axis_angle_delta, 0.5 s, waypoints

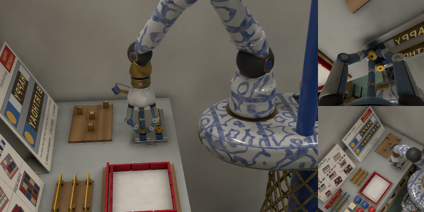R 405 -9 50, 0 1 -100, -87 -50 0, 20, tips 0 -16 146, 17 11 147, -15 11 147. Base. Camera 454 1406 851, -6 -89 -46, -100 8 -2

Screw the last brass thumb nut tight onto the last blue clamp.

position: 0.0 0.2 0.0; rotation: 0.00 -0.01 1.00 18.5; gripper: 2.8; thumb: 0.0 -0.4 0.0; index: 0.3 0.2 0.0; middle: -0.3 0.2 0.0
